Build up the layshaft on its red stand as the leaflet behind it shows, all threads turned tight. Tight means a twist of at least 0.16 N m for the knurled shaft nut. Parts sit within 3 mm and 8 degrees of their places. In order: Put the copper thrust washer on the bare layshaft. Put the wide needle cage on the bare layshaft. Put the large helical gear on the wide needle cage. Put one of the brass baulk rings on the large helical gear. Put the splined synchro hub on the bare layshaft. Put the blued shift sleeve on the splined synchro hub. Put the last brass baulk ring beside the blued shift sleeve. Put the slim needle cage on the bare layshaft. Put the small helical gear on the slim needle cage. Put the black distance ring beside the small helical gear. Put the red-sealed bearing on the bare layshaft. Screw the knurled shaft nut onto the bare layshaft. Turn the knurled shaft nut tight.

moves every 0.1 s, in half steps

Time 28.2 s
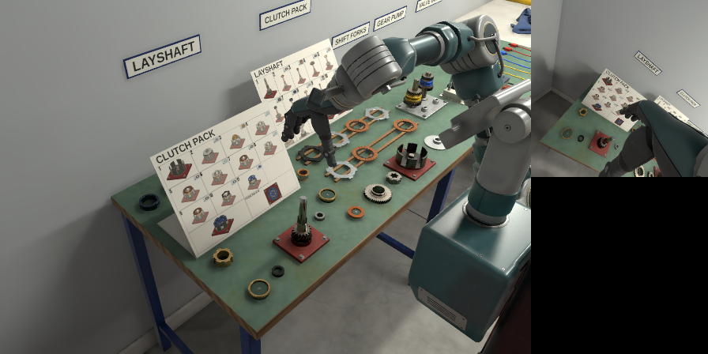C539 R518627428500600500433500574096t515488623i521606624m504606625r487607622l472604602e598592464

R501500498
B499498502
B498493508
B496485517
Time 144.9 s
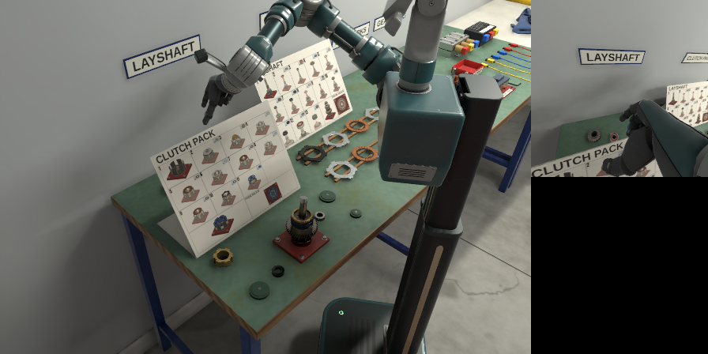C539 R457654510454588493483500599049t515503624i515590625m506543574r490540566l478540559e522600560

hold
hold
hold
hold
hold
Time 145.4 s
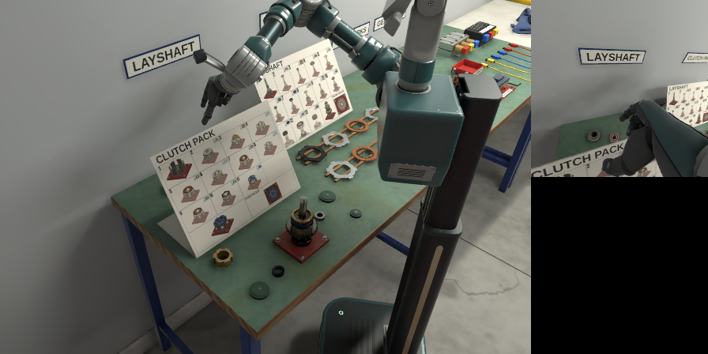C539 R457655510454588493484500599049t515503624i515590625m506543574r490540566l478540559e522600560

Re500506500
R501498498e503510499
Re506514500
Re507518498
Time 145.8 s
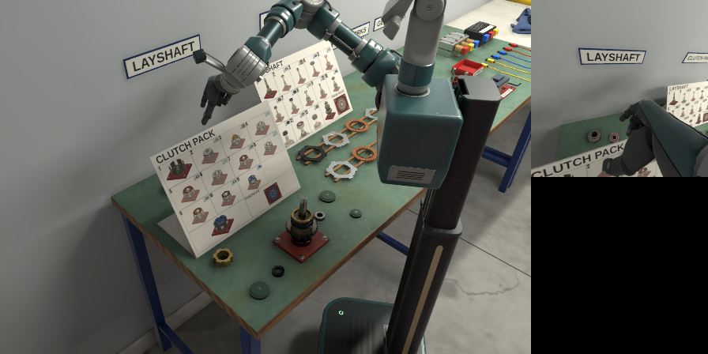C539 R456655510454588493484500599049t515503624i515590625m506543574r490540566l478540559e523602560

Re509522499
Re509524499
R503498497e509526499
Re509526497
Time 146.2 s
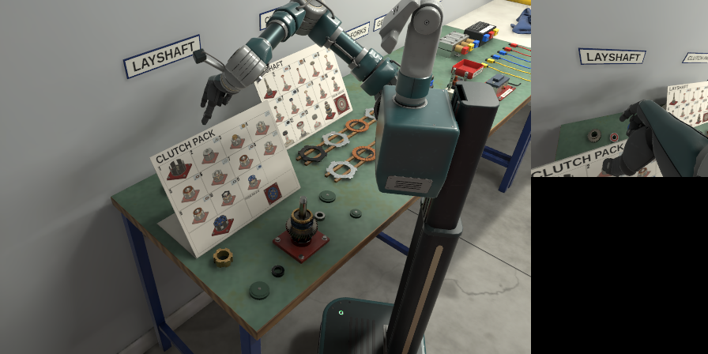C539 R456655510454588493484500599049t515503624i515590625m506543574r490540566l478540559e525607559

Re509528497
Re508526496
Re506522496
R501500496e505518497
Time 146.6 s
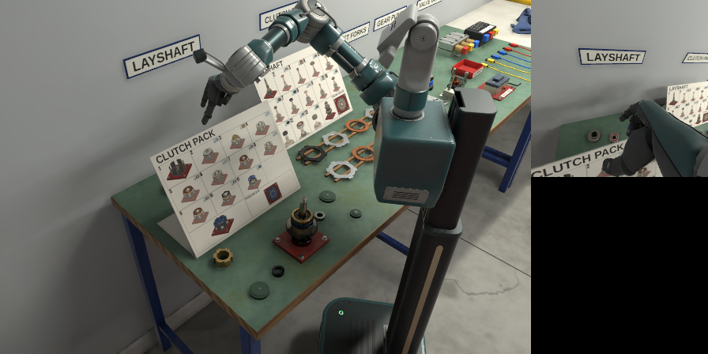C539 R456655510454588493484500599049t515503624i515590625m506543574r490540566l478540559e527612558

Re503516499
hold
hold
hold
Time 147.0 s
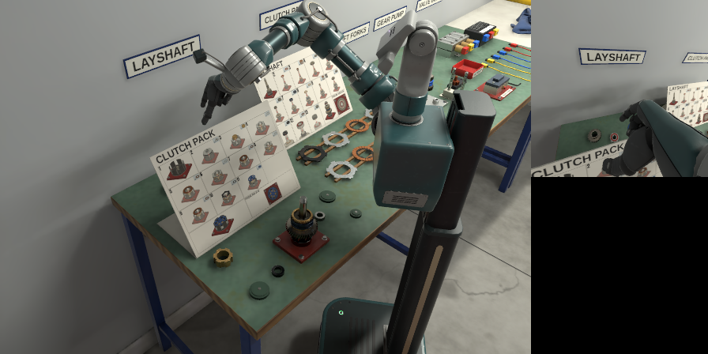C539 R456655510454588493484500599049t515503624i515590625m506543574r490540566l478540559e527613558

hold
R506504513i500499500e514494509
R512506529t500506500i500495500e525486521
R521506553500508500500t500510500e537478529
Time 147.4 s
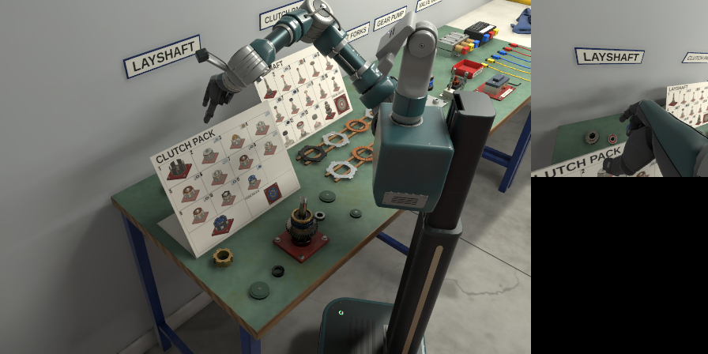C539 R458656515454588493484499599044t515506625i515587625m506543574r490540566l478540559e530612560

R527508572500516500500t500504500i500495500e541478535
R528510581500526500500t500503500i500495500e536486533
R528508583500536500500t500499500i500499500e533482521
R528506583501540498500t500506500i500495500m500500499r500500499e528484518
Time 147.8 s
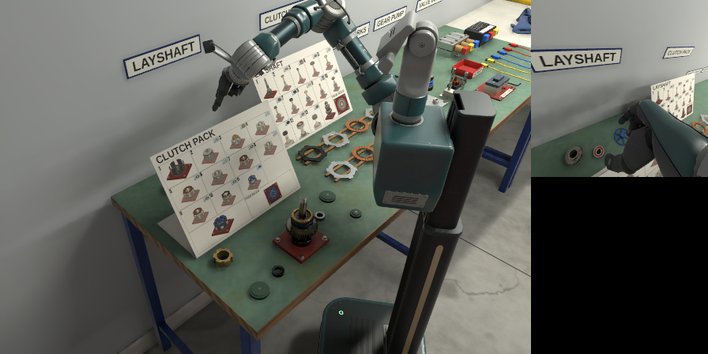C539 R463657533453588503506500600038t515510625i515583625m506543574r490540566l478540559e538608567

R528504583501540498500t500501500i500498500m500500501r500499500e522496524
R529504585501540498500t500501500i500497500m500500501r499500500e518506529
R529504585502540501500t501508499i501491499m500500499r500500499l500500499
R528502583502538501500t500501500i500497500m500500499r500501500l500499500
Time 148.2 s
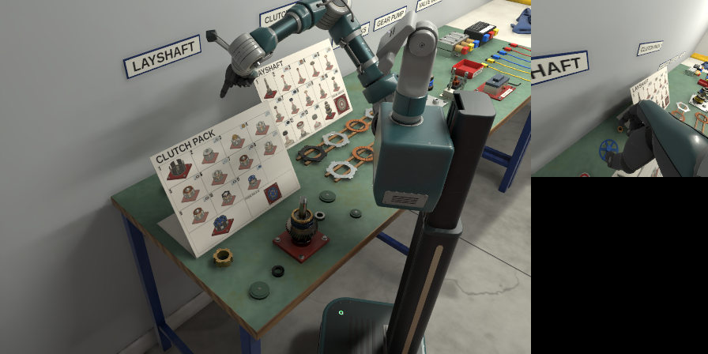C539 R469658552456588516534500594029t515516624i515576625m506543574r490540565l478540559e543607572

R528500583501538498500i500502500m500501500r500500501
R527502585501540498500m500500501r500500501
R526508582502540501500
R525520580502540501500e509516524
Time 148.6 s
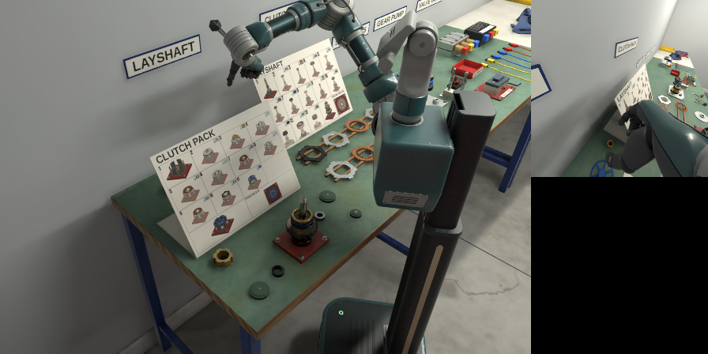C539 R475660571462588528559500581033t515513625i515580625m506544574r490540566l478539559e546610579

R524534575500538500500e505520525
R521552564501538498500
R517568552501540498500
R511580537500540500500
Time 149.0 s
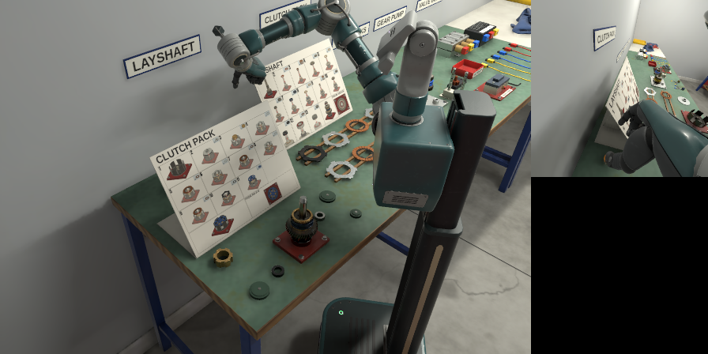C539 R479672585473589537580499560033t515513625i515580625m506543574r490540566l478539559e545616584

R509586524500538500500
R506588515502538501500
R504590508502540501500
R501592503500540500500e453548491
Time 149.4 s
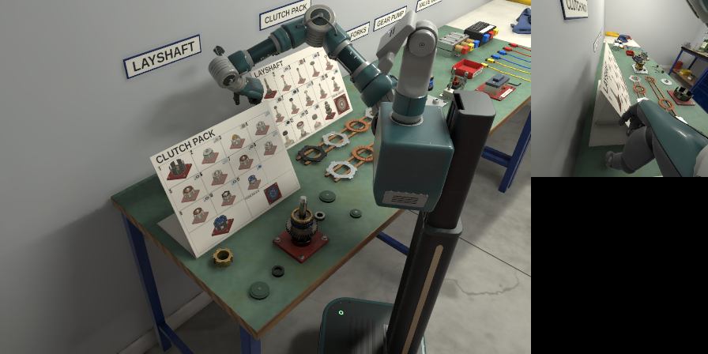C539 R481692589484588544594499535033t515513625i515580625m506543574r490540566l478539559e537625585

R501592498500538500500e453552489
R499592496500538500500e456566494
R499592496500538500500
R499590497500538500500
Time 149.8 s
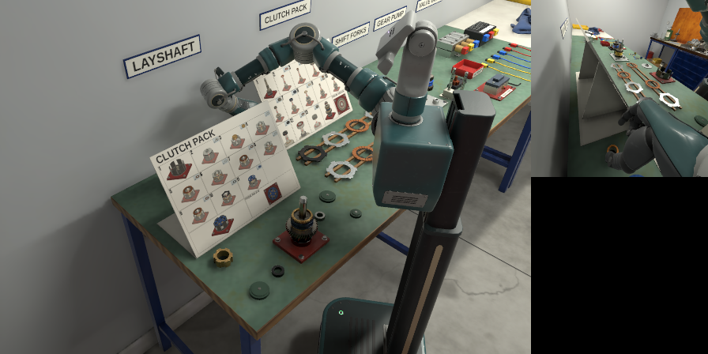C539 R480712589498588547600499507033t515513625i515580625m506543574r490540566l478539559e528638583

R499584497500538500500
R501566498498530499500
R501544498499522502500
R501520496499512502500
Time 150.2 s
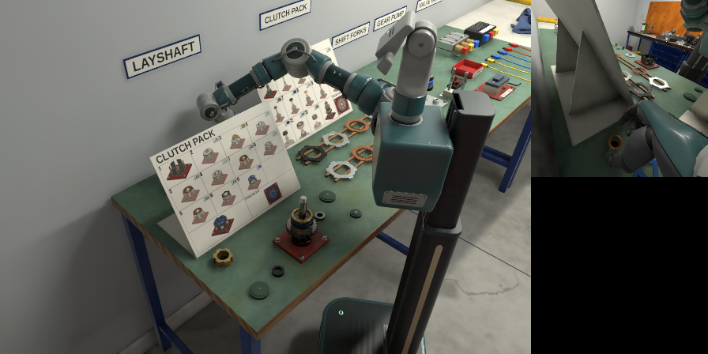C539 R480724589507588546599499486033t515513625i515580625m506543574r490540566l478539559e523649581

hold
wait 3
R503498499
hold
R504498499
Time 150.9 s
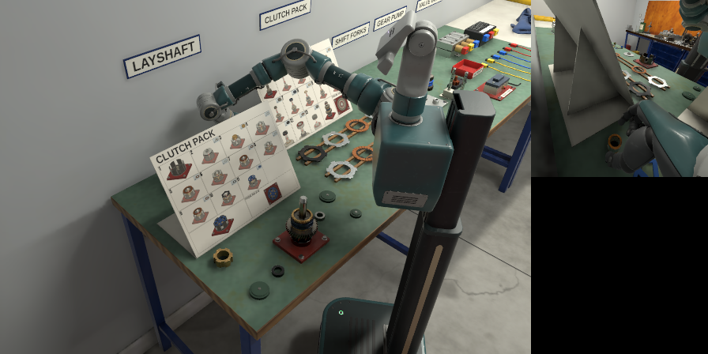C539 R481725589507589546599499486033t515513625i515580625m506543574r490540566l478539559e523649581

hold
R503498499
hold
hold
R501514496t500506500i500495500
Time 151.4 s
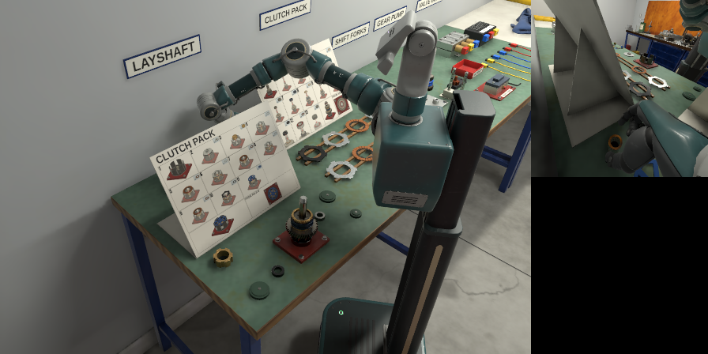C539 R481725589507589546599499486033t515513625i515580625m506543574r490540566l478539559e523649581

R499530496
R501532496502500501500t500506500i500495500
R501522498t500501500i500499500
R503512499t500504499i500496499m500500499r500500499l501501500
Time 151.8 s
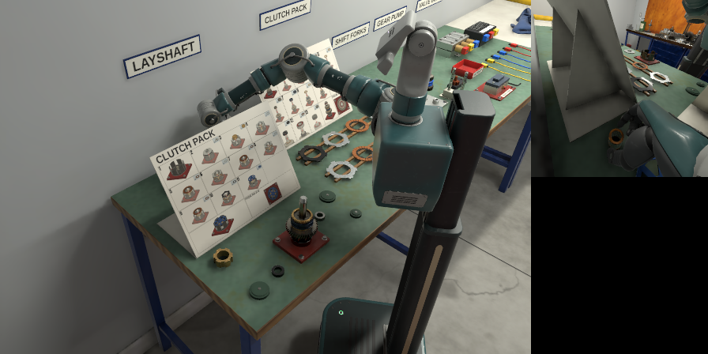C539 R480731589507588547599499486025t515519625i515575625m506543574r490540566l478539559e522653580

Rt500501500i500498500m500501500r500500501
Rt500503500i500497500m500500499r500500499
Rt501508499i501493499m500500498r500500498l500500498
Rt500503500i500497500m500500501r499500500l500499500
Rt500504500i500497500m500500501r500500501l500500501
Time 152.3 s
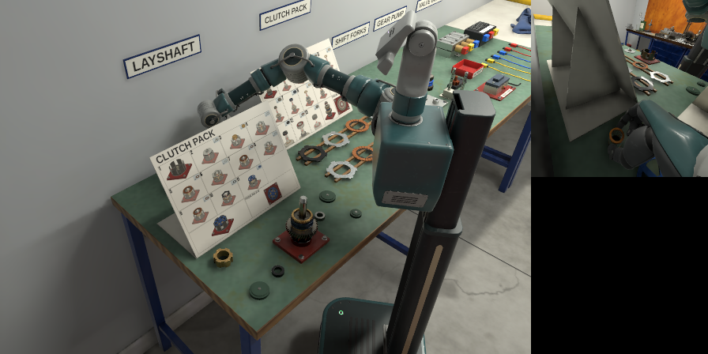C539 R480731589507588547599499486016t516525624i516569624m506544573r490540565l479539558e522653580

Rt499502501i499499501
Rt499503500i499497500
Rt500504500i500496500
Rt500501500i500499500
Rt501507499i501495499m500500499r500500499l500500499
Rt501512497i501489497m500500497r500500497l500500497
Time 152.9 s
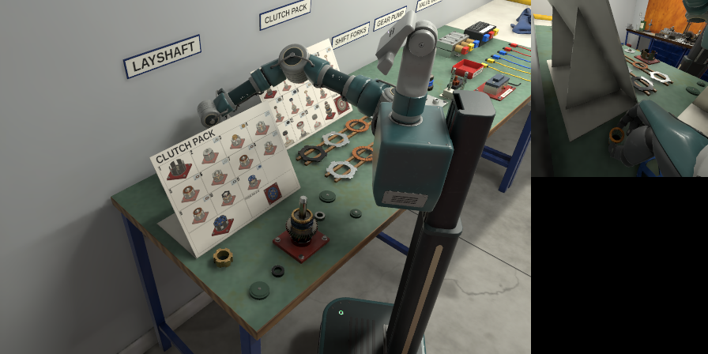C539 R480731589507588547599499486013t515528625i515568625m506543573r490540566l479539559e522653580

R503498497t501515495i502486496l501500497
R503490497t501514496m500500497r500500497
R501478496500498500500t501514496i502486496m500500497r500500497l501501498
R501462498500492500500m500500497l500500498
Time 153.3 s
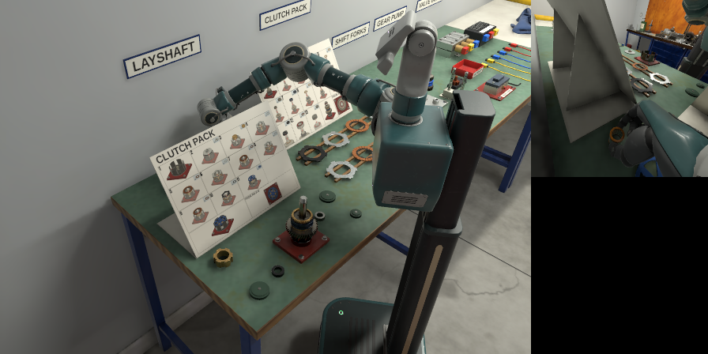C539 R480728588507588547599499487012t515529624i515567625m506544569r490540562l479540556e522652581

R503450497500484500500m500500497r500500497l500500498
R505442497500474500500m500500497r500500497l500500498
R505440497500464500500
R505440497500462500500m500500497r500501497l500501498e523450507
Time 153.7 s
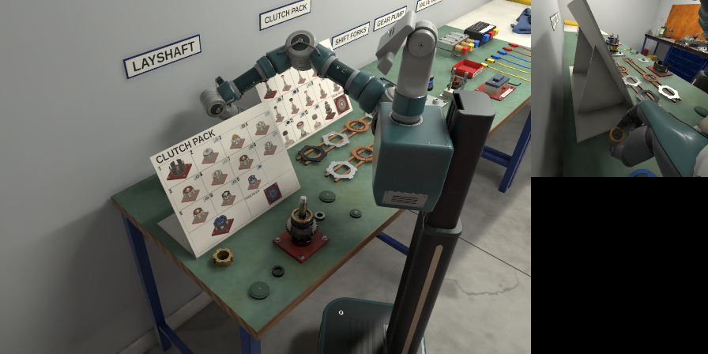C539 R481716588497588547600499508012t515529624i515567625m507544566r490540559l479540554e526644583

R505442497500462500500
R505442497502460501500
R504442499502460501500m500501498r499501499l500501498
R504442499500462500500
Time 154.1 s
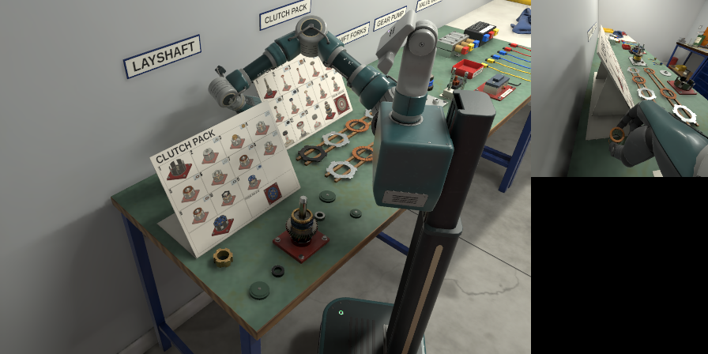C539 R481704589483588544593500537012t515529624i515567625m507544563r490541557l478541552e533633585

R504442499500462500500
R504442499500462500500r500501499
R505442497500462500500
R506442496500462500500
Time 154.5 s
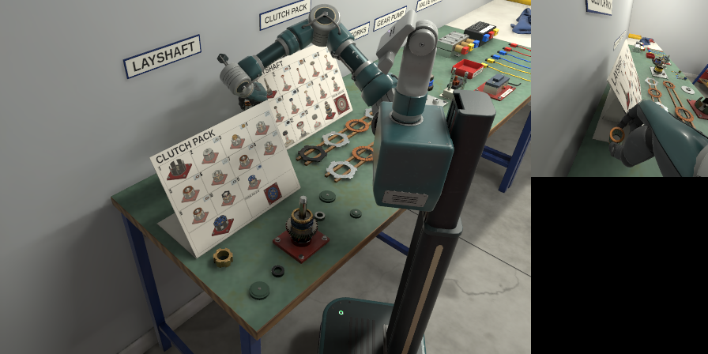C539 R481692588472588537579500561012t515529624i515567625m507545563r490542556l478542551e542626589

R506442496502460501500e546470513
R504442493502460501500
R505442491500462500500
R506442487500462500500
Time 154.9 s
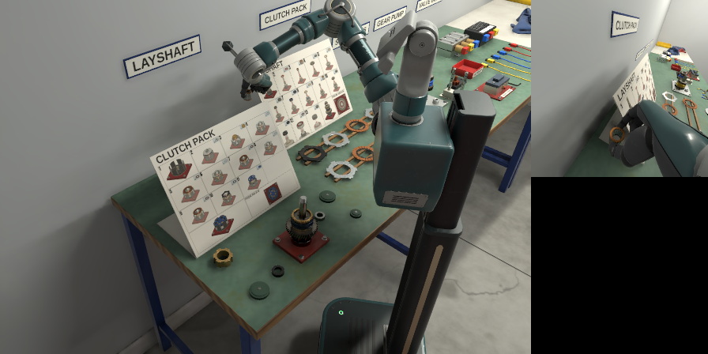C539 R481680587462588527558500581012t515529624i515567625m507545563r490542556l478542551e552621592

R509444486502462501500
R510446482502462501500
R509446478500462500500
R511450474500460500500
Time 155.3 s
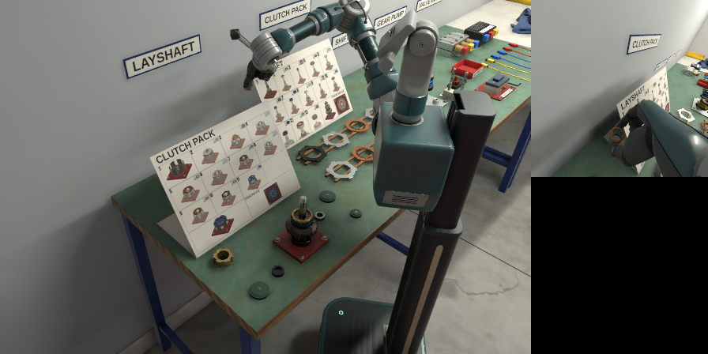C539 R483669583456588516533499594012t515529624i515567625m507545563r490542556l478542551e562619596

R512454470500460500500
R514458464500462500500e544500514
R516464459500462500500e534512517
R517472453499460502500e526526523
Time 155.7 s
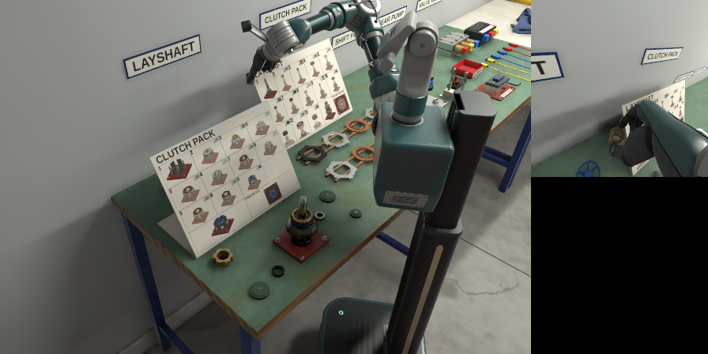C539 R485660575453588503504499600012t515529624i515567625m507545563r490542556l478542551e570619599

R518480451499460502500
R519486449500462500500
R520490445500462500500
R520496445500460500500
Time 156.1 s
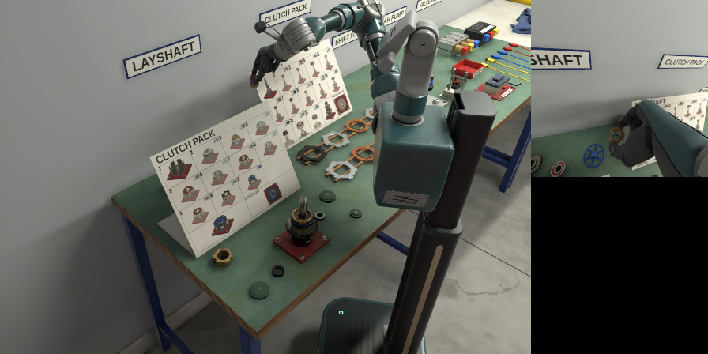C539 R489658564454588489476499597012t515529624i515567625m507545563r490542556l478542551e575623602

R519498447500460500500
R519498447500462500500e511528516
R518498445500462500500e505532518
R518500445498460499500e508528515
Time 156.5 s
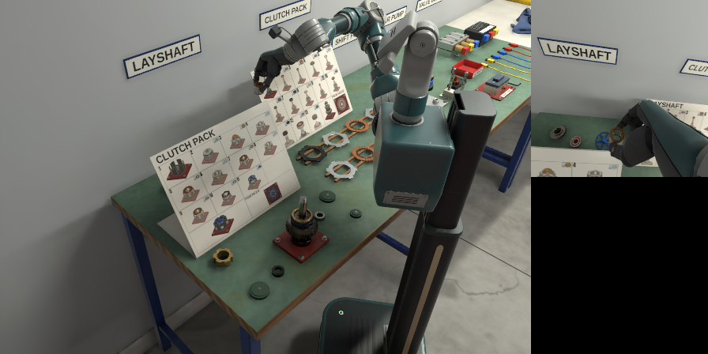C539 R493658552459589477449499586012t515529624i515567625m507545563r490542556l478542551e576628605

R517502447498460499500e513520513
R517502447500462500500e513516511
R518504445500460500500e510516508
R518506445500460500500
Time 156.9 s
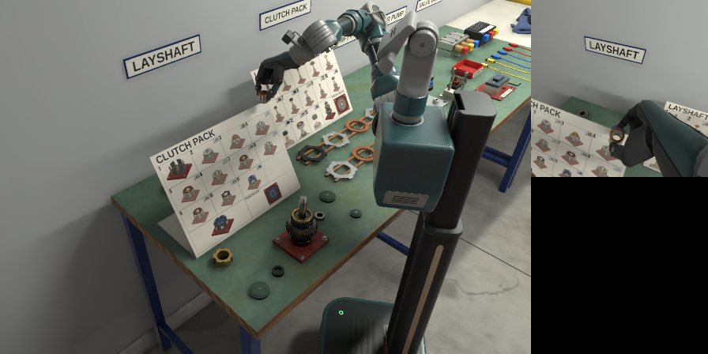C539 R496659541468589466426499568012t515529624i515567625m507545563r490542556l478542551e578630606

R517508447499462502500
R517510447499462502500
R515510446500460500500
R515512446498460499500
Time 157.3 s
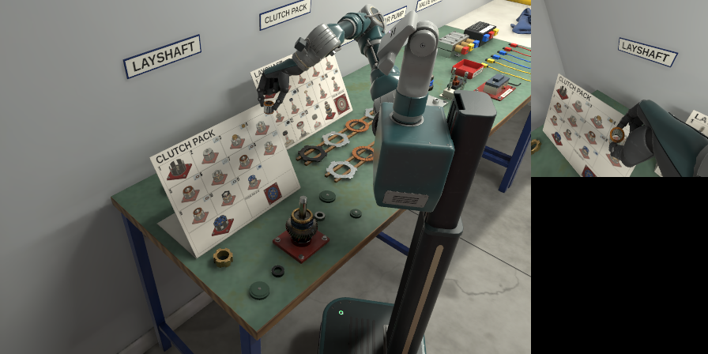C539 R500661529479589459410499544012t515529624i515567625m507545563r490542556l478542551e578633607

R515514446498460499500
R517516449500462500500e495506503
R517516449500462500500e491504501
R515518446500460500500e487504500
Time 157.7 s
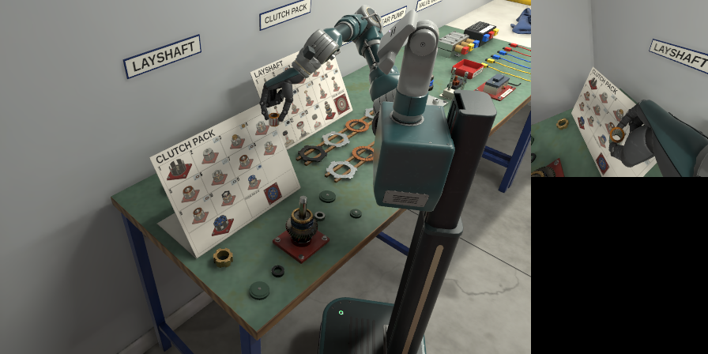C539 R504665518492588454401500517012t515529624i515567625m507545563r490542556l478542551e575633607

R515520446500460500500
R515520448500462500500
R515520448498462499500
R515522448498460499500
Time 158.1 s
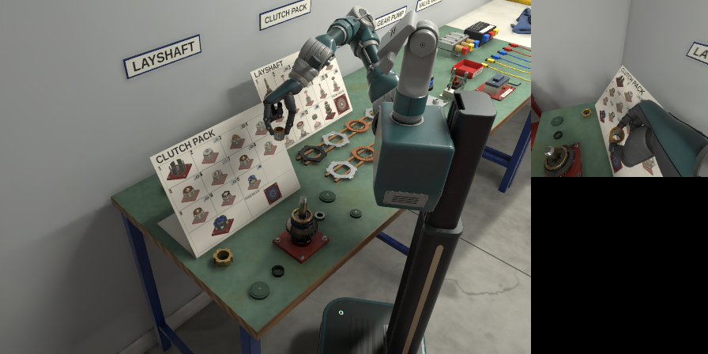C539 R507670508506588454401500488012t515529624i515567625m507545563r490542556l478542551e570634606

R515524448499460502500
R515524448499462502500
R515524448500462500500
R515524448500462500500e455502483
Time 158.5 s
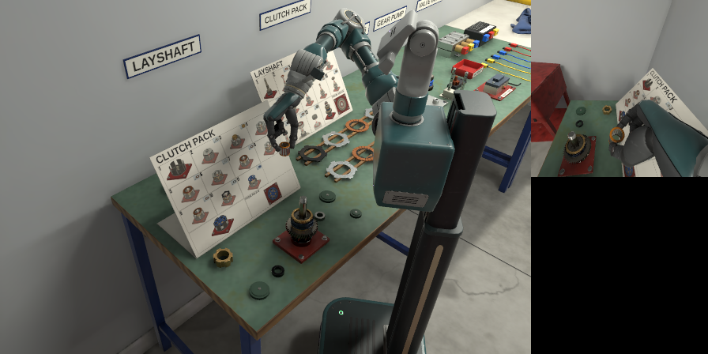C539 R510675497518588457408500460012t515529624i515567625m507545563r490542556l478542551e560634604

R515526448500460500500e452504480
R515526448500460500500e447510481
R514526450498462499500e444518478
R514526450498462499500
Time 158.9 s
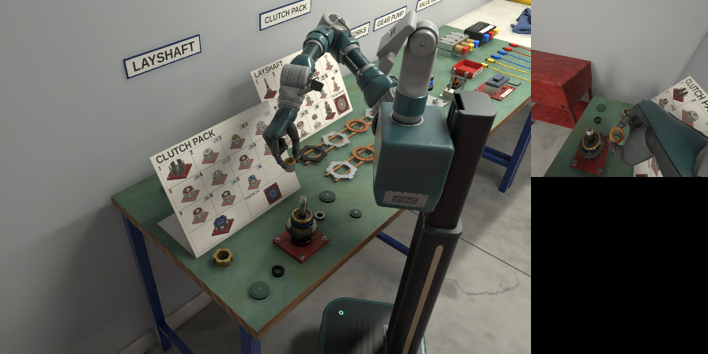C539 R513681487530588464424500435012t515529624i515567625m507545563r490542556l478542551e549635598

R517526449500462500500
R517526449500462500500
R514524450500462500500
R510520461500468500500
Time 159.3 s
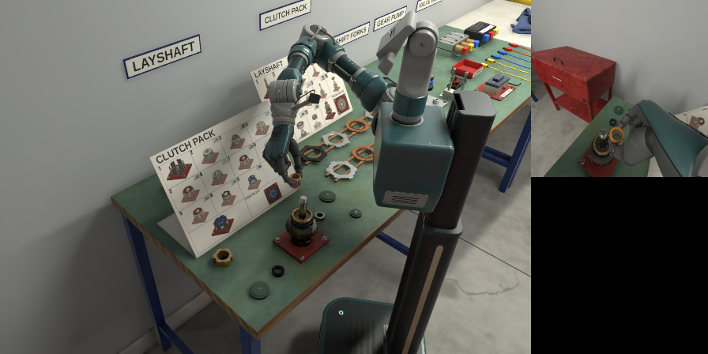C539 R516686477539588474445500417012t515529624i515567625m507545563r490542556l478542551e535641591

R509512473500478500500
R506506487499490502500
hold
R503500499500500500500
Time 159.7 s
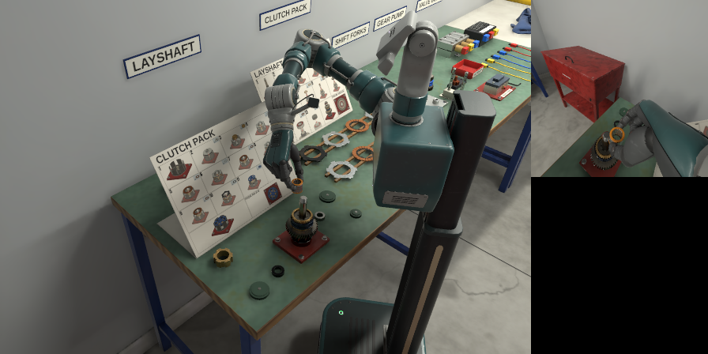C539 R517687475540588477451499413012t515529624i515567625m507545563r490542556l478542551e530643587

hold
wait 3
R503500497
R501502496
hold
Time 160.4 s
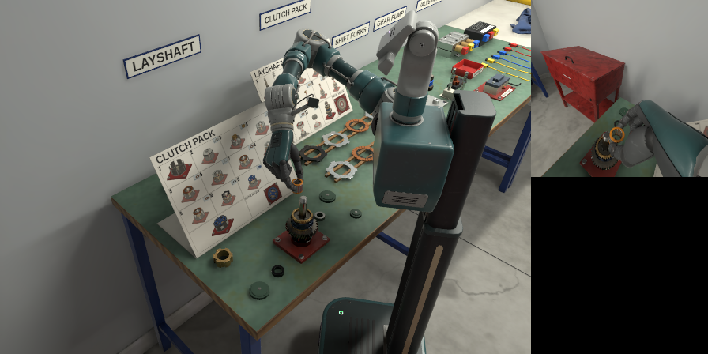C539 R517687475541588477451500413012t515529624i515567625m507545563r490542556l478542551e530643587

hold
hold
R516500484e498486493
R526502473
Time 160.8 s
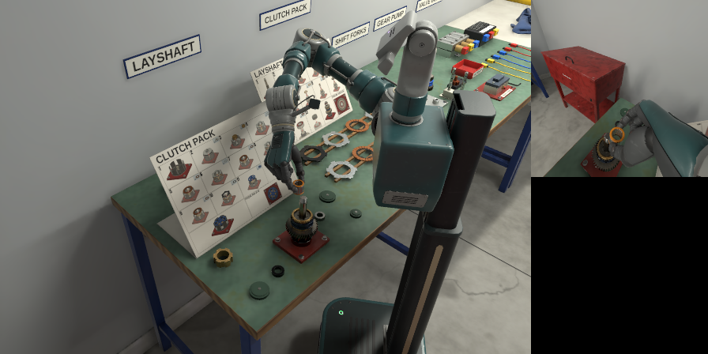C539 R519688473541588476451500413012t515529624i515567625m507545563r490542556l478542551e530642587

R525504475
R516508484t500514496i502486496r500501500
R507520492
R504532495
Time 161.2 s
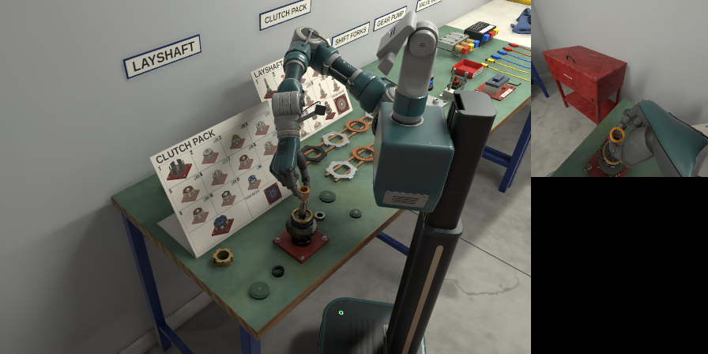C539 R521691470541588477451500413012t514529624i515567625m507545563r490543556l478542551e528641584

R501544496
R501552498
R503554499e492518498
R503552497e492516498
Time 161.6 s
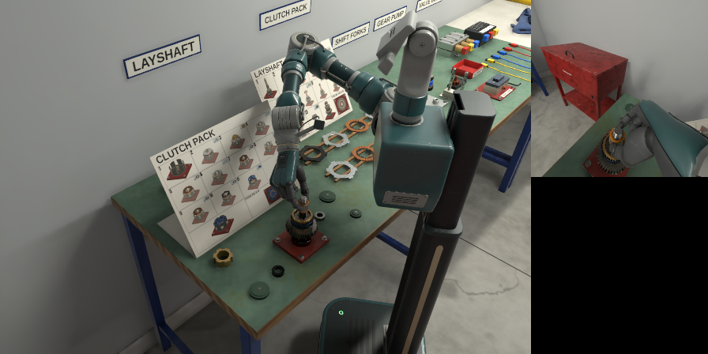C539 R521702471541588477451500413012t514529624i515567625m507545563r490543556l478542551e526645584

R501540496e492518498
R501526498e496514501
R501512498e499506502
Re500502500
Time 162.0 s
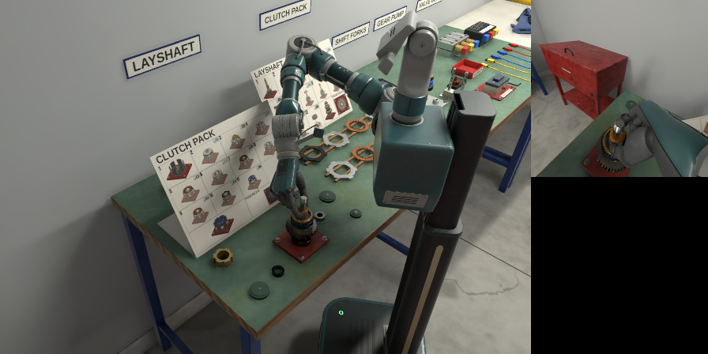C539 R521706470541588476451499413012t514529624i515567625m507545563r490543556l478542551e525647583

R501502498500500500500
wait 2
Rt501511498i502489498
Rt500504499i500496499
Rt500499500i500501500
R503500497t500499500i500501500
Rt500498500i500502500
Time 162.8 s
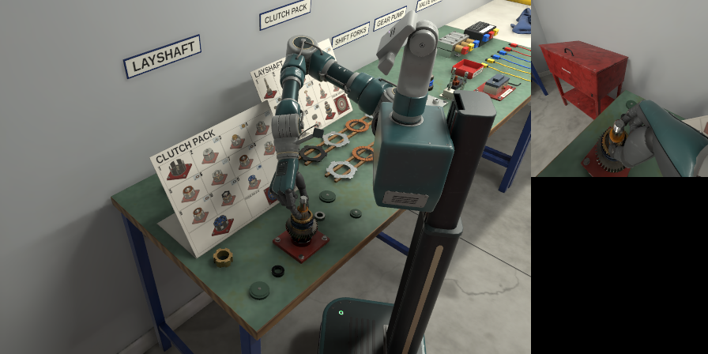C539 R521706470541588476451499413015t515526624i515569625m507545563r490543556l478542551e525647583

Rt500498500i500502500
Rt500493500i500506500m500500502r500499501l500499501
Rt500488500i500511500m500499506r500500503
Rt500484500i500516500r500499504l500499504
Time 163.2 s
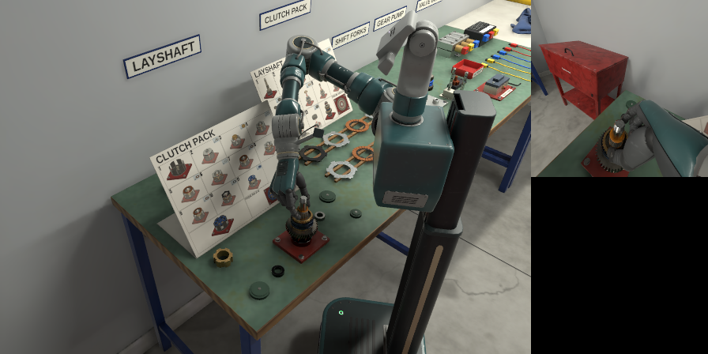C539 R521706470541588476451499413028t515518625i515577625m507544566r490543558l478541552e525647583

Rt500482500i500518500m500500506r500497505l501499503
Rt500482500i500518500m500500506r500498506l501499506
Rt500484500i500514500
Rr500501503l500499504
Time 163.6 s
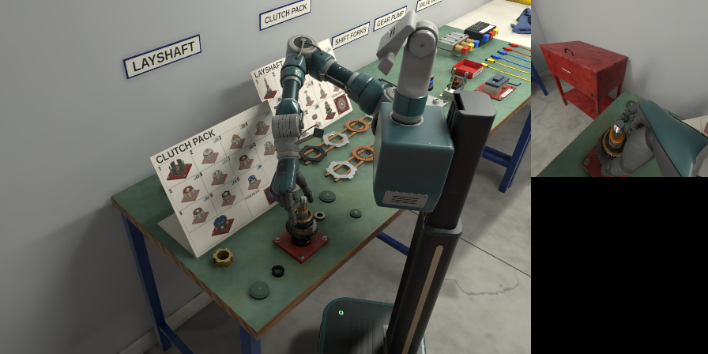C539 R521706470541588476451499413060t514496625i515599625m507544573r490540564l479539558e525647583

Rm500500501r500500502l500500502
R501498498
R501486498m500500501
R501468498
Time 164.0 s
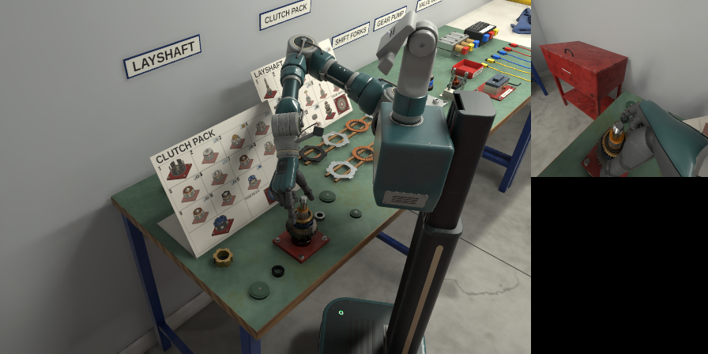C539 R521704471541588476451499413063t514494625i515600625m507544574r490540566l478539559e525647583

R497440501500508500500
R492418506500516500500e531452514
R480412515500524500500e542444520
R465416522500532500500
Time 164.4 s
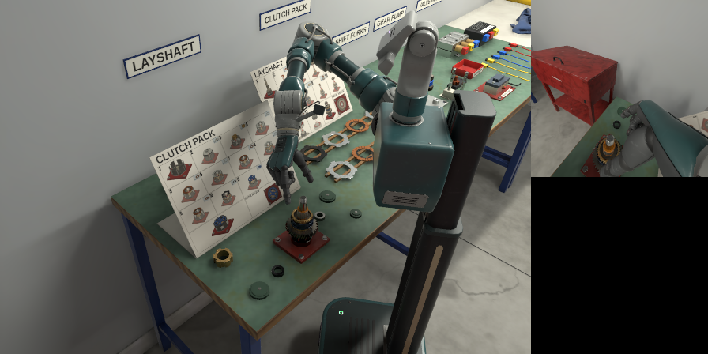C539 R518688473537588471439499420063t514494625i515600625m507544574r490540566l478539559e531638586

R450426530500536500500
R442436536500536500500
R436444540500536500500
R432450541500536500500e535478516
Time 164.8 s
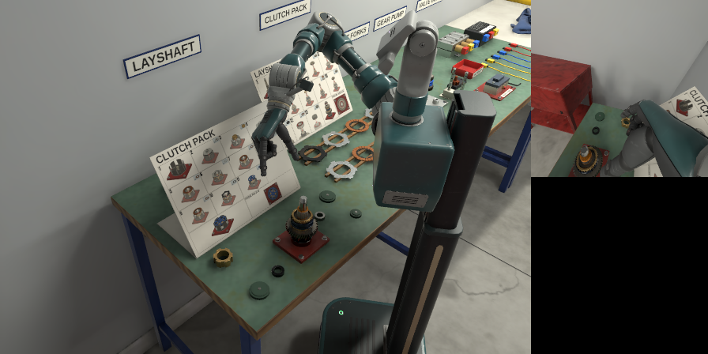C539 R504674481528588461420499440063t514494625i515600625m507544574r490540566l478539559e540632591

R429454542502536501500e530478510
R429456542502534501500e523480506
R427460543500536500500e520482504
R426464545500536500500e515482499
